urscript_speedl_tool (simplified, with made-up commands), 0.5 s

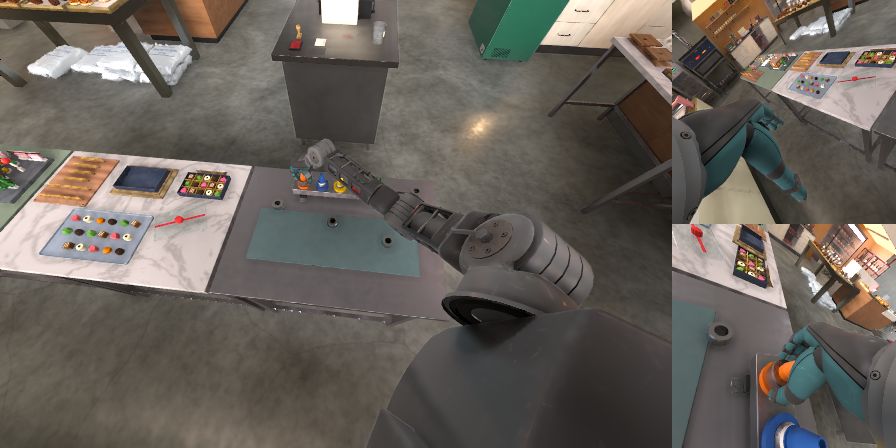R -138 739 607, 1 100 0, -81 1 59, 48, tips 15 15 124, 24 78 125, 6 78 125, -10 41 64. L -487 382 -119, 0 100 0, 86 0 -50, 96, tips 15 12 123, 21 -106 124, 4 -106 125, -13 -107 122. Base. Head -60 62. Camera 819, 0 88 47, 100 0 0

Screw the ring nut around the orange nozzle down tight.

right: speedl(in_tool([-0.001, 0.000, 0.001, 0.00, -0.01, -1.33]), a=5)
right: rq_move(128)
right: set_thumb([0.000, 0.000, 0.000])
right: set_index([0.000, 0.000, 0.000])
right: set_middle([0.000, 0.000, 0.000])
right: set_ring([0.000, 0.000, 0.000])
left: speedl(in_tool([0.000, 0.000, 0.000, 0.00, 0.00, 0.00]), a=5)
left: rq_move(0)
left: set_thumb([0.000, 0.000, 0.000])
left: set_index([0.000, 0.000, 0.000])
left: set_middle([0.000, 0.000, 0.000])
left: set_ring([0.000, 0.000, 0.000])
set_base([0.000, 0.000, 0.000])
set_head([0.00, 0.00])
